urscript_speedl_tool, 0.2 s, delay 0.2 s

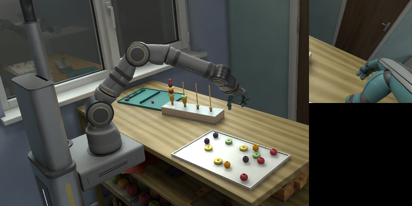R 268 588 1348, -11 95 28, 92 -1 38, 45, tips 13 10 105, 20 68 105, 6 68 105. Base. Camera 746, -5 37 93, 99 12 0

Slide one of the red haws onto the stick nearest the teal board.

speedl(in_tool([-0.236, -0.034, 0.005, -0.09, 0.01, 0.28]), a=5)
rq_move(112)
set_thumb([0.000, 0.000, 0.000])
set_index([0.000, 0.000, 0.000])
set_middle([0.000, 0.000, 0.000])
set_base([0.000, 0.000, 0.00])
